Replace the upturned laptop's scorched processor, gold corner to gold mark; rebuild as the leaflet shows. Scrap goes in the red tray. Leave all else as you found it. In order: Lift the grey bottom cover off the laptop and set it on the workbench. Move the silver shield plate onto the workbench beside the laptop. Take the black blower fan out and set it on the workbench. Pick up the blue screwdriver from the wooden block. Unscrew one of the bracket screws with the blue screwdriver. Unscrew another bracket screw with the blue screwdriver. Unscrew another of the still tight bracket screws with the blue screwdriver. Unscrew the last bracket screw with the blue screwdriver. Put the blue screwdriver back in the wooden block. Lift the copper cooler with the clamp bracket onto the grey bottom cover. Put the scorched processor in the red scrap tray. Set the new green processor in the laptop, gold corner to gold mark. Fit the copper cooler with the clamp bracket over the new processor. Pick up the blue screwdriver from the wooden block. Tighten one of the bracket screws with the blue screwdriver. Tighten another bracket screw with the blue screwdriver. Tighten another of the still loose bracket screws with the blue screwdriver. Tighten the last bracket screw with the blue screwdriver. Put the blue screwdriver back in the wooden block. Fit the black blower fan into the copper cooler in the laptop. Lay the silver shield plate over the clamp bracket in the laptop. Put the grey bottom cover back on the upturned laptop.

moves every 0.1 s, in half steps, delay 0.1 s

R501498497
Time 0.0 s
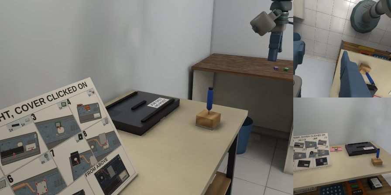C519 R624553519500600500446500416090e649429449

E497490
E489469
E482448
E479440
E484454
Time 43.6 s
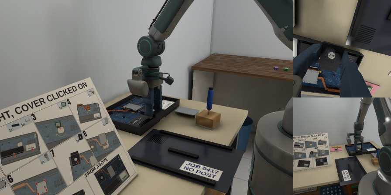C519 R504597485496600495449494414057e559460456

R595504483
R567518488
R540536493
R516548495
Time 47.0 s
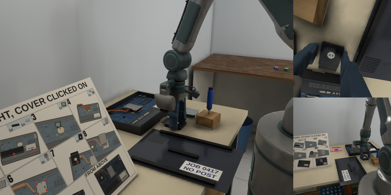C519 R524608481497600495449494414065e562460459

R502438499
R500416500
R503402501500500500475
R519400505
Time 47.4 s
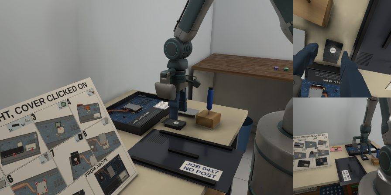C519 R524597481497600496449494414065e570453454

R542408512
R567424523501500497500
R585438529502500496500
R593448531504500495500
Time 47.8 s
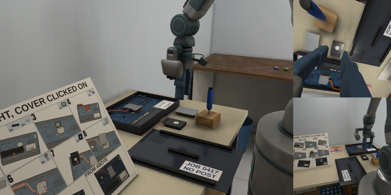C519 R531578484496600496449495414040e584444446

R596450532
R593452531502500496500
R587454530504502495500
R574460523
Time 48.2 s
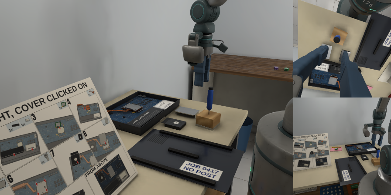C519 R549568490498600498449497414040e598440440

R555470518
R531484509
hold
R502498499
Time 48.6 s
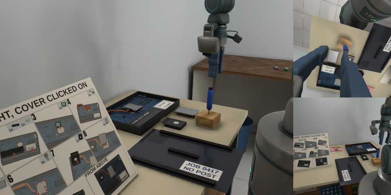C519 R561562494499600499448499414040e605438435

hold
hold
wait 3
R501498497
hold
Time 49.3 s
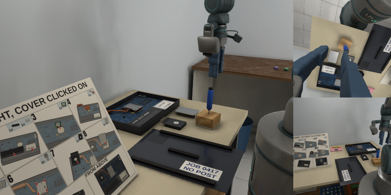C519 R561562494500600499448499414040e605438435

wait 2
R490512480501500497500
R482526462500500496500
R478544455
R484552465498500497500
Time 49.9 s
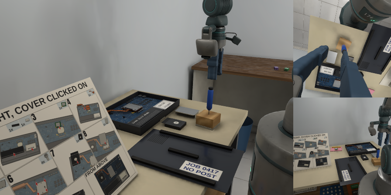C519 R559565491502600499448500414040e603438436

R490560480
R498562492
R502556499
R505548501
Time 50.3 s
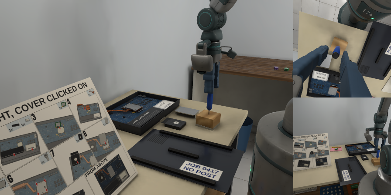C519 R556577486504600498448501414040e596440442

R505540501
R505532504
R504518502
hold
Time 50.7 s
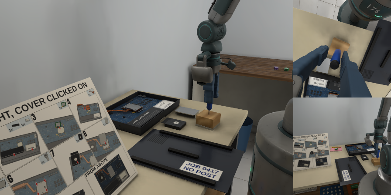C519 R557586487503600498448500414040e591443448

R501498497
R499498498500500500460
hold
R502498499
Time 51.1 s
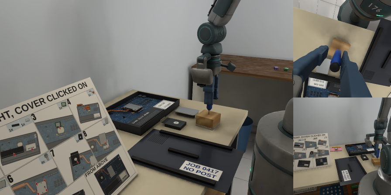C519 R557587487503600498448500414040e590443449

hold
hold
hold
hold
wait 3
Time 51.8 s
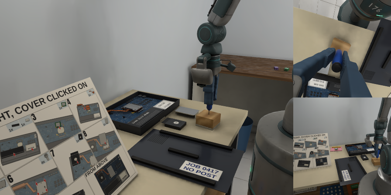C519 R557587487503600498448500414021e590443449

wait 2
R501480497
R501462497
R501448497
R502446499
R500450500
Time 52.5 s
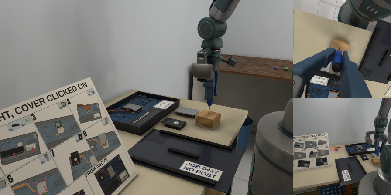C519 R557581487503600498448500414021e594441445

R500458500
R499474498
hold
hold
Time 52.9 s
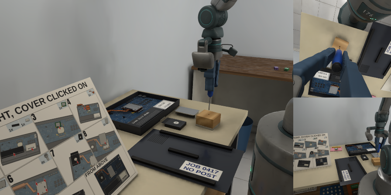C519 R557573487503600498448500414021e599440440

hold
hold
R482500509503540505500
R457500521506580506500
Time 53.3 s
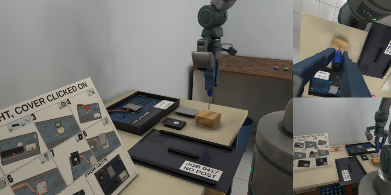C519 R557573487503600498448500414021e599440440

R427502535505604504500
R409504545503604503500
R399506551502606501500
R401504553501606503500
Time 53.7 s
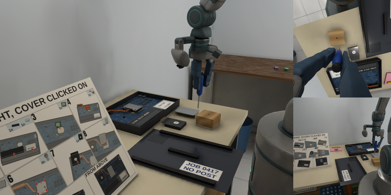C519 R544574494501600500408501461021e591442446

R401504556502606502500
R404504557502606502500
R405504555500606502500
R407504555501606502500
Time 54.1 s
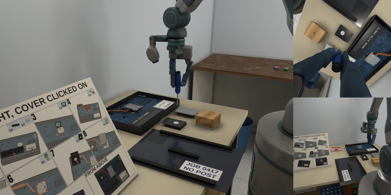C519 R524575505500600500405501533021e578450456

R409504554501604502500
R410504555503604500500
R413504553503606500500
R420506549502606501500
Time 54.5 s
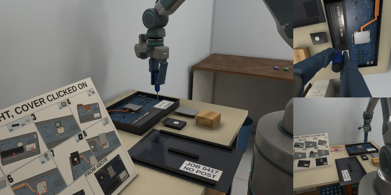C519 R506577516500600499451501587021e566460464

R441512537502606501500
R464518525502598502500
R484512511502564502500
R497502503500528502500
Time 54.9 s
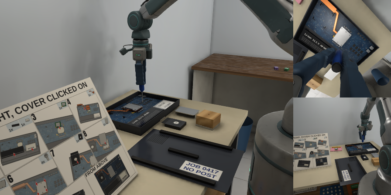C519 R493579525500600500521500598021e557470470

R501496497
R501498497500500500500
R501498497
hold
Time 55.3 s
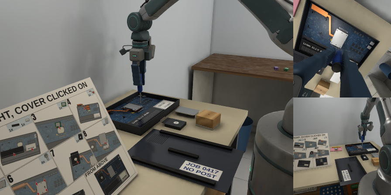C519 R492580525499600500533500594021e557471471

hold
hold
R502502499500498500500
R501508502500496500500
R501512502
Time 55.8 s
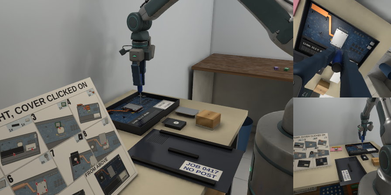C519 R492580525500600500533500595021e557471471

R500510500500492500500
R499506496500454500500
R494504494500408500500
R492504491500382500500
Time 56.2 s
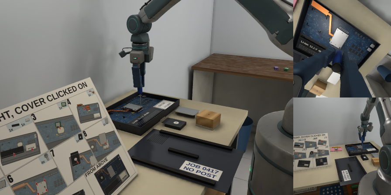C519 R492582526500600500521500598021e556472472

R494504490500376500500
R496502489500376500500
R497502488499376502500
R499504487500376500500
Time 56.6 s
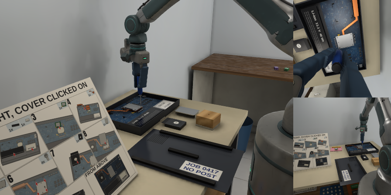C519 R490582524500600501442500581020e555473471

R502504487500376500500
R505502488500376500500
R507502489498376501500
R509502491498376500500
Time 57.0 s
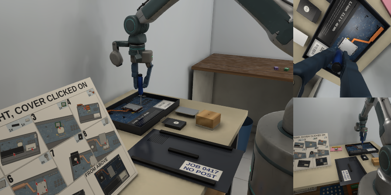C519 R490583522500600501400500509020e555472470

R509502491500376500500
R511502493500376500500
R512502496500376500500
R513502498500376500500
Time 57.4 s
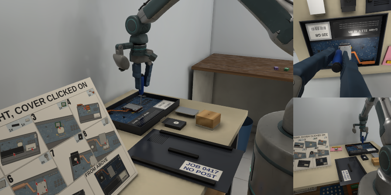C519 R491583520500600500428500431020e556470469

R512502499501376502500
R512502502501376502500
R511502504500376500500
R508502506500376500500
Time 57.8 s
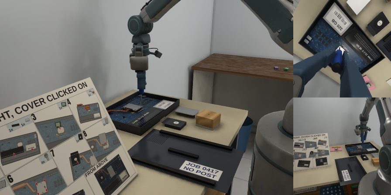C519 R494583521500600500505500400020e557469469

R507502506500376500500
R505502507502376501500
R504502508502376501500
R501502507501376502500
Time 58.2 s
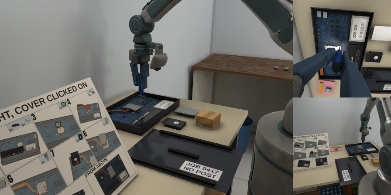C519 R495583522500600500579500439020e558469470

R497502508500376500500
R496502507500376502500
R494502506500384502500
R498502502500424502500
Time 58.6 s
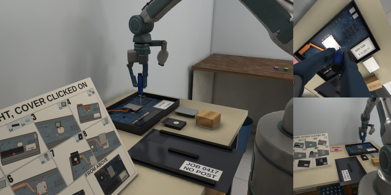C519 R494582525501600500598499520020e557471471

R498502499
hold
R501502498500500500500
hold
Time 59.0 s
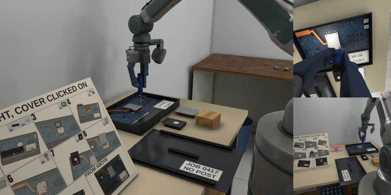C519 R494583525500600500586500551020e557471471

R502498497
R502492497
R502488497
hold
R501492498
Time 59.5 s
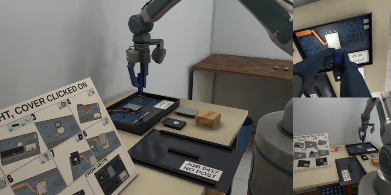C519 R494582525500600500586500551020e557471471

hold
hold
R503498495500548500500
R508496491502598501500
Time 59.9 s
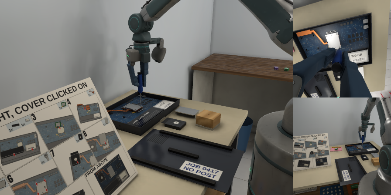C519 R494581525500600500586500551020e557471471

R508496488502626501500
R505496487500626500500
R502498488498626498500
R499498488500626498500
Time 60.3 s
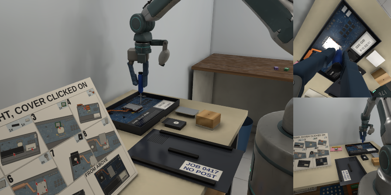C519 R495581523499600501598501478020e558469470

R497498488500626500500
R495496486500626500500
R493496489500626500500
R493496492500626500500
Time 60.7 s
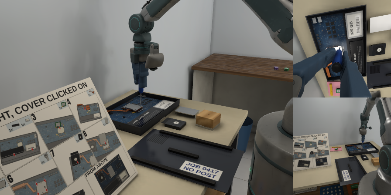C519 R494581521500600500546500411020e558469469

R491498496500626500500
R490498498500628500500
R490498500500628500500
R492498501501626502500
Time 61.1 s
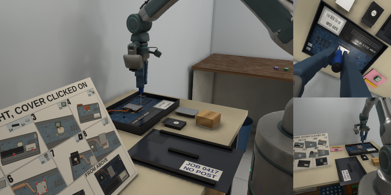C519 R492581521500600500461500408020e557469469

R492498503501626502500
R495496506500626500500
R495496509500628500500
R497496510500628500500
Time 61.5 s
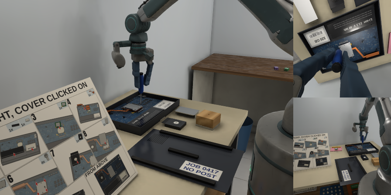C519 R490581521500600500404500472020e556471469

R499498508500628500500
R502498510502626500500
R504498509502626499500
R506500508502618499500
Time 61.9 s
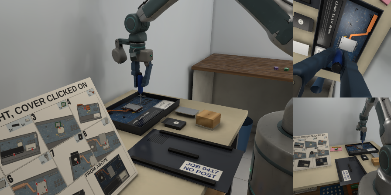C519 R490581524499600500417500556020e555472470

R506504503500576500500
R503508499500522500500
R499506493500454500500
R498504490500404500500
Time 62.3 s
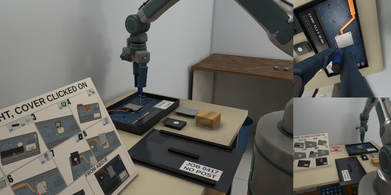C519 R490582525500600500458500591020e555472471

R498502487500378500500
R501502487500372500500
R502502486500372500500
R503502488500372500500
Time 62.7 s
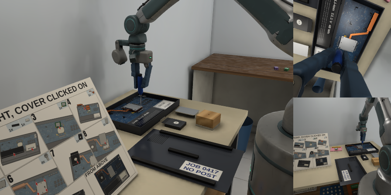C519 R490582523500600501408499539020e555472470

R506502489500372500500
R508502490498372500500
R510502492498372499500
R512502495500372500500
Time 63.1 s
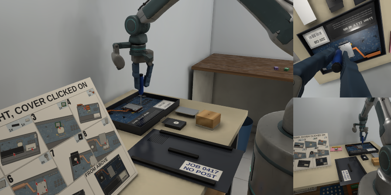C519 R491582521500600501411500454020e556471469

R513502497500372500500
R513502500500372500500
R512502501500372500500
R511502504500372502500
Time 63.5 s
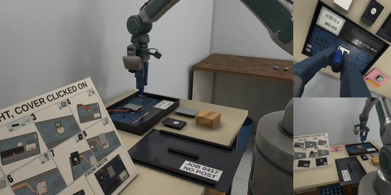C519 R493582520500600500478500402020e557470469

R510504506502372500500
R509504506502372500500
R506504507502372501500
R503504510502372501500
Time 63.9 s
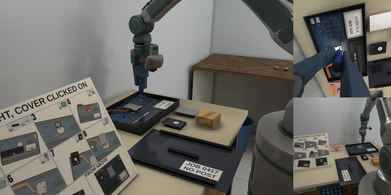C519 R495582522500600500561500421020e558469469

R501504510500372500500
R498504510503370501500
R496504509502372501500
R496502506502380502500
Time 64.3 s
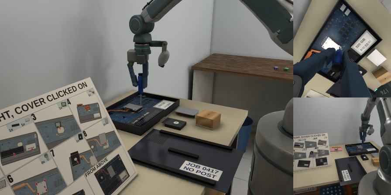C519 R495582524500600499600500497020e557470471

R497496504502420500500
R498490499
R501488498
hold
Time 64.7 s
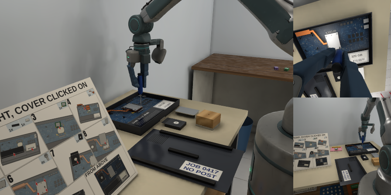C519 R494582525500600500586499551020e557471471

hold
hold
R503498495499550502500
R506496490497598501500
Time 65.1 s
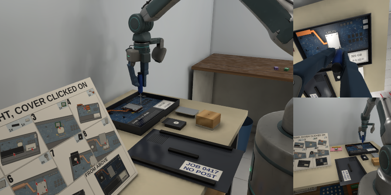C519 R494581525500600501586499551020e557470471

R508496488498626499500
R505496487498626498500
R500498486500626498500
R499496486500626500500
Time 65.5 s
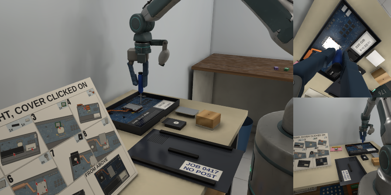C519 R495581523500600500598500478020e558469470

R497496488500626500500
R494496489500626500500
R492498491500626500500
R492498494500626500500
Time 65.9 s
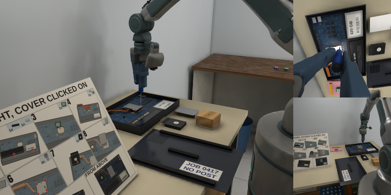C519 R494581521500600500546500411020e558469469

R491496496500628500500
R490496498500628500500
R490498500500626500500
R493498503500626500500
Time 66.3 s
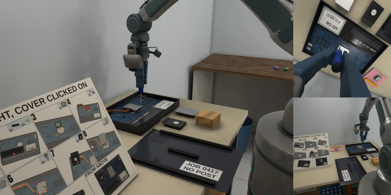C519 R492581520500600500460500408020e557469468

R494498505500626500500
R495498506500628500500
R495498509500628500500
R497496510500628500500
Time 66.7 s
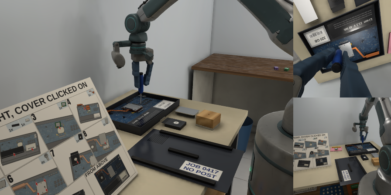C519 R490581522500600500404500472020e556471469

R501496510500626500500
R504496510502626500500
R506498509502626499500
R506500505502618499500
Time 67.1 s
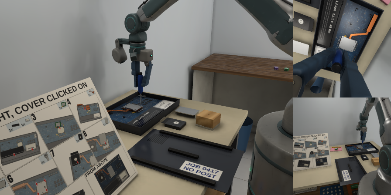C519 R490581524499600500417500556020e556472470

R506504503500576500500
R503508499500522500500
R498506495500454500500
R495504491500404500500
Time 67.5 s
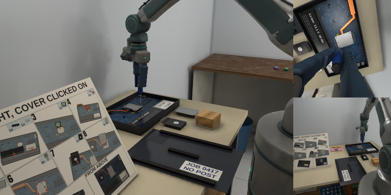C519 R491582525499600500458500591020e556472471

R495502488500378500500
R498502487500374500500
R501502487501372502500
R503502488499372503500
